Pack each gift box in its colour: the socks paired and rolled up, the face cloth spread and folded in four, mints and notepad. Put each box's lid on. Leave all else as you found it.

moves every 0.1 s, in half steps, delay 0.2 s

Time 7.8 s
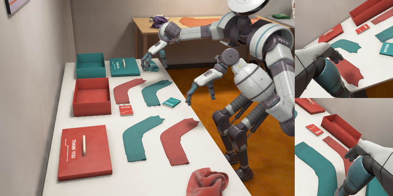C528 R517656658500600499405500468119t521486652i530630654m506630655e544640776 L574661557501600500594499533119t522514652i530370654m506370654e683671524

hold
R500488518500506500500 L501486492500496500500e507474485
R500468546500512500500 L504464478500490500500e511442469
R502452564500518500500 L507448469500486500500e514424461
R504450568500520500500 L509446467500484500500e513424465
R502450566500520500500 L509448467500484500500e513424469
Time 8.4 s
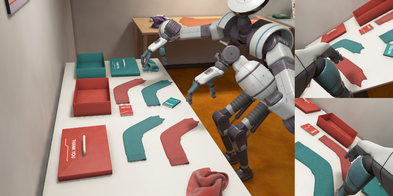C528 R517652665500600499404500473119t521486652i530630654m506630655e545638779 L574656553501600500593499538119t522514652i530370654m506370654e684665521

R500452566502520500500e516462541 L507448467500484500500e515426470
R500452568502518498500e519442549 L505448465500484500500e514428477
R502450568502518500500e523436550 L507446465500484502500e508434483
R502450568502520500500e525436550 L509446467500484502500e505452488
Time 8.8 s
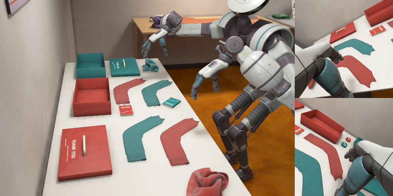C528 R517641679499600499401499488119t521486652i530630654m506630655e549631789 L576645546501600500587499549119t522514652i530370654m506370654e687649513

R502450566502520500500e528440548 L507446467500484500500e503450486
R500450566500520500500e532440547 L505448467500484500500e497448490
R500452566500520498500e532454543 L507448467500484500500e505448489
R500452568502518498500e534458539 L507448467500484500500e499454492
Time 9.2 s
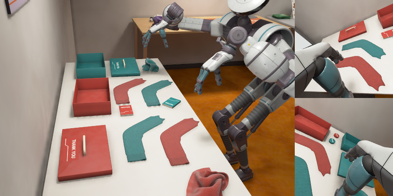C528 R518630694499600500400499502119t521486652i530630654m506630655e555617800 L577633539501600501581499559119t522514652i530370654m506370654e688636510

R500452568502518500500e534458539 L507446467498484500500e495456494
R500450566500520500500e533466535 L507446465498484500500e495462494
R502452566500520500500e533476529 L507448467500484500500e497464494
R502450566502518500500e533468531 L505448467500484500500e488466497
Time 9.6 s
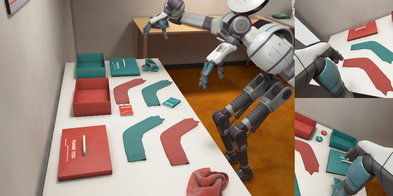C528 R518620709500600499401500517119t521486652i530630654m506630655e562607809 L579621532500600500573500568119t522514652i530370654m506370654e688626508

R502450566502518500500e533470527 L507448467498484500500e492468497
R500454564502518500500e528478524 L505450469498486500500e494466497
R501460558502518500500e530474523 L505454471500486500500e492466499
R501464550500516500500e532468521 L504460476500488500500e490478499
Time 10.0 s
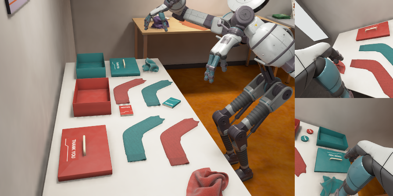C528 R518609723500600500405500531119t521486652i530630654m506630655e570601816 L580610525500600500564500577119t522514652i530370654m506370654e687619507

R501478528e521478514 L503478486
L502494496498498500500
R500500498502500500500
hold
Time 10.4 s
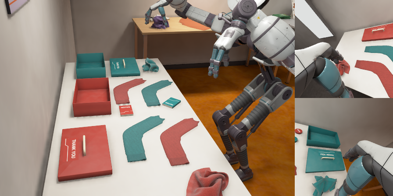C528 R519603732500600499408500539119t521486652i530630654m506630655e576596821 L581603521500600500559500581119t522514652i530370654m506370654e685613507

hold
R499512464500492500500t500502501i500498501m500498500 L483516493500504500500t500498501i500502501m500502500
R497526428500486500500t500504501i500497501 L466530485500508500500t500496501i500503501
R494534410500484500500t500501500i500499500m500499500 L458538480500510500500t500499500i500501500m500501500
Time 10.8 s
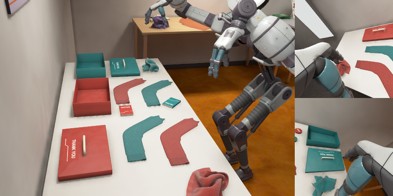C528 R519603731500600500408500539119t521486652i530630654m506630655e576596820 L581603520500600500559500581119t522514652i530370654m506370654e685613507

R494532410500482500500t500502501i500497501m500496500e456492456 L458538480500510500500t500498501i500503501m500504500
R498532414500482500500t500505501m500499500e458490456 L460536482500510502500t500495501m500501500
R500530416500484500500t500511502i500494501m500497500 L463532485500510502500t500489502i500506501m500503500
R500530416498484500500t500503500i500497500m500498500 L462532483500510502500t500496500i500503500m500502500
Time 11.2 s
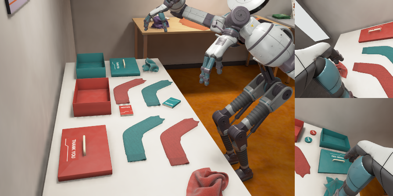C528 R518610712500600501404500526117t521490653i530627655m506627654e566595812 L572611516501600500565500576117t522511653i530373655m506373654e683616507

R496532414498482500500t500501499i500498499m500495500 L460534482500510502500t499499499i500502499m500505500
R496532414498482500500t500499499i500498499m500495500 L460536482500510500500t499501499i500502499m500505500
R496530414500484500500t500502500i500496500m500495500e459500446 L460536484500510500500t500496500i500501500m500502500
R496530416500484500500t500504500i500499500m500499500e460500441 L460534484500508502500t500485501i500508501m500505500
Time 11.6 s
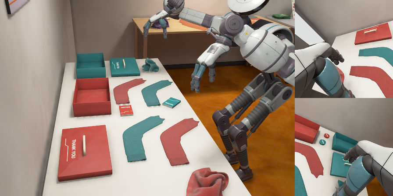C528 R517618691500600501401500512106t522496653i530621655m506622654e554596797 L562620512501600500571499570106t521504653i530379655m506378654e680620508

R498530414498482500500t500510501i500495501m500498500e462506441 L462534483498508502500t500497500i500503500m500503500
R498532414498482500500t500501500i500499500e465510445 L460536484498510502500t500501500i500503500m500505500
R498530416498484500500t500502500i500496500m500495500e468508439 L460534482500510502500t500497500i500501500m500502500
R498530416498484500500m500495500e468512441 L460536484500510500500t501487500i500506501m500504500
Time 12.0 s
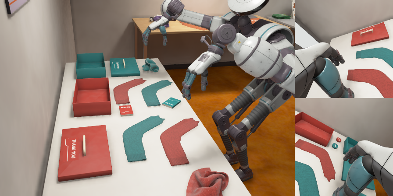C528 R517624675500600501400500501096t522502654i530617655m506620654e547596788 L555626509500600500575500566093t521496654i530384655m506381654e677622508

R498530414498482502500t500503500i500497500m500495500e470512438 L460534484500510500500t500499500i500501500
R498532416498482502500i500497500m500495500e472512438 L460536484500510502500t500503499i500502499m500505500e482512504
R498530416498484500500t500506500i500497500m500498500e474514438 L462534481498510502500t500504499m500505500
R498528414498484500500t499500500i500501500m500499500e476512438 L462532483498508502500i500503500
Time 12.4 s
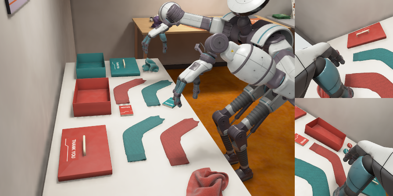C528 R516631656500600501401500488091t522503653i530614655m506614654e540598774 L546634505501600501580499560086t522492654i530387655m506385654e672626509

R498534414500482500500t500502500i500498500m500497500e478516436 L460536484500508500500t500496500m500501500
R496530414498482500500t500503500i500496500m500495500e482512435 L460532482500510502500t500487501i500508501m500504500
R496532416498484500500i500497500m500495500e484512435 L460536484500510502500t500496500i500502500m500503500
R496532416498484502500t500503500i500497500m500496500 L462536483498510502500i500502499m500505500
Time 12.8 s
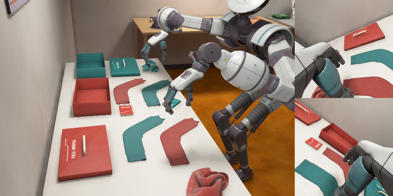C528 R516637637500600501403501476086t521505654i530612655m506611654e535600759 L537641502501600500584499554083t522492653i530390655m506390654e667629510

R498532416498484502500t500503500i500496500m500495500 L460534484498510502500t500502500i500502499m500504500
R499536420498484500500t500503500 L460534482500510500500t500499500i500504500m500504500
R499540426498486500500t500503500i500496500m500496500e493518442 L460534484500510500500t500494500m500501500
R499542428498486500500t500504500i500496500 L460534484498508502500t500485499i500508500m500504499
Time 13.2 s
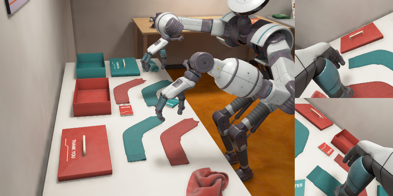C528 R515644619500600501407500464076t522510653i530607655m506605654e531604744 L529649498500600500588500547074t522489653i530394654m506395654e661632511

R499540428498486500500i500496500m500497500 L462534483498508502500t500499500i500503500m500503500
R499540428498486500500t500504500i500496500 L462534481500510500500t499500500i500501500m500501500
R500542430498488502500t500504500m500498500e501520442 L460536482500510500500t500497500i500503500m500503500
R500542430498488502500t500514499i500492499m500495499e501518446 L460536484498510502500t500500501i500502500m500501500
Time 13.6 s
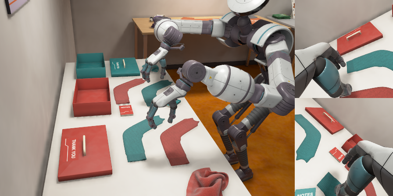C528 R515653603501600501411501454068t522513653i530602655m506601654e530608731 L520657494500600500591500541061t522481653i530400655m506399654e654635514

R501542428498486500500t500501500i500498500m500497500e503520444 L460534484498510502500t500498500i500505500m500504500
R501544428500486500500t500501500i500497500m500497500 L462536483500508500500m500505500
R497540428498488500500t500501500i500498500 L460530482500508502500t500497500i500505500
R500542430498488500500t500501500i500498500 L460534484498510502500t500497500m500504500
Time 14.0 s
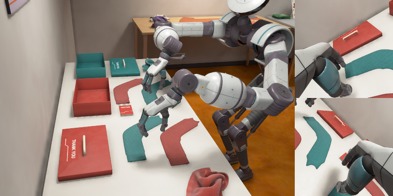C528 R516662587500600501416501446056t522521653i529597655m506597654e530613718 L512665490500600500594500534058t521480653i530403655m506401654e646638517

R499542428498486502500t500503500i500497500m500496500e511520443 L460534484498510500500t500495499i500504499m500501500
R499542428498486502500t500505500i500496500m500498500e513518441 L460534484498510500500t501486498i500509499m500504500
R499540428498488500500t500501500i500499500m500499500e515520442 L460534482498510500500t500499500i500503500m500502500
R499542428498488500500t500502500i500498500m500498500 L460536482500508502500t500500501i500502501m500504501
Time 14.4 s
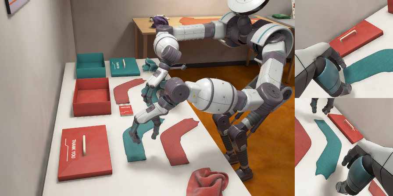C528 R515671571500600501422500438053t522522653i529594655m506595654e532618704 L503672487500600501596499527048t521475653i530408654m506406654e637639521

R498540434498488500500t500504500i500497500 L462530483500508502500t500502500m499500500
R498526460498492500500t500511498i500492499m500496499 L477520490t500494499i500504499m500502499
Rt499500500i500499500m500498500 L492506499498502500500t500499500i501500500m500502500
R498498502498500502500t500497500 L502496502t500502501i500499500
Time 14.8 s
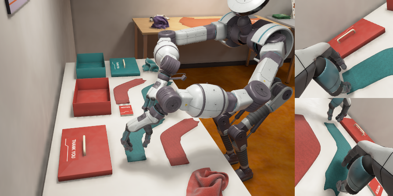C528 R516680556501600501428501431045t522526653i529591655m506593654e536623691 L495679483500600501598500520042t522472653i529412655m506409654e626639526

Rt500494501
Li500499500
hold
L498504498
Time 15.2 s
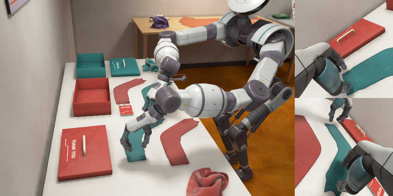C528 R515679556500600500428500430045t521525653i529590655m506591654e537623690 L495679483500600500598500520041t522473653i530412655m506411655e625639527

R498500500
L500500500
hold
hold
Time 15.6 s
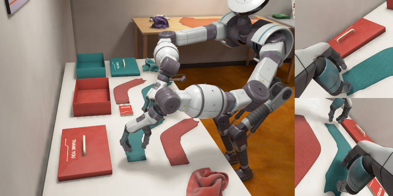C528 R515680555500600500428500431046t521525653i529591655m506591654e537624690 L495680483500600500598500520042t522473653i530411655m506411655e625639527

R500512498 L500510500
R500522498 L500520500
R498528498 L498528500
R496526498 L498528500
R498524500e502506498 L498526502
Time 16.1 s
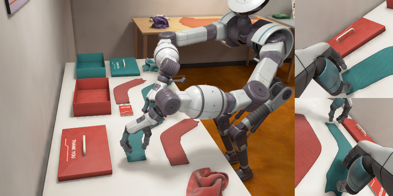C528 R515682555500600500428500430046t521525653i529591655m506591654e537625689 L495682483500600500598500520042t522473653i530411655m506411655e625640527

R500522500 L500522500
R500512498 L500514500
R500506500
L500500500
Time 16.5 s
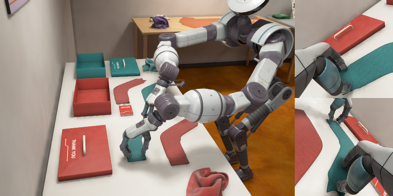C528 R514687555500600500428500431046t521525653i529591655m506591654e537627689 L494687483500600500598500520042t522473653i530411655m506411655e624642528

Ri501501500
hold
hold
L500500500
L500498502
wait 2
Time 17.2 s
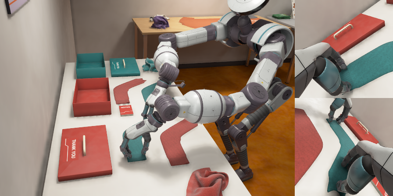C528 R514688555500600500428500431046t521525653i530591655m506591654e537628689 L495688483500600500598500520042t522473653i530411655m506411655e625643528

R500500500
Ri499500500
R500502500 L500502500
R500506500 L500506500
R500506500 L500506500
hold
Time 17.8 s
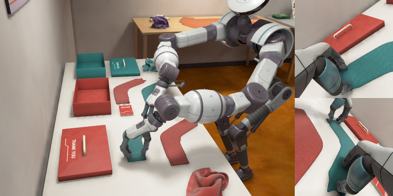C528 R514688555500600500428500431046t521525653i529591654m506591654e537628689 L495688483500600500598500520042t522473653i530411655m506411655e625643528

R500506500
L500502498
Rm499501501
R500508500i501500501
R500510500 L500504500
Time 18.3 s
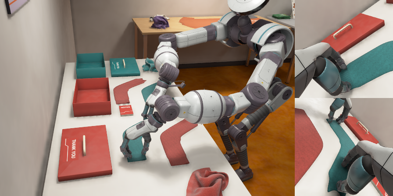C528 R515688555500600499428499430046t521525653i529591654m506591654e538628689 L495689483500600500598500520042t522473653i530411655m506411655e625643528

R500512502 L500506500
hold
R500512500i500501500
hold
hold
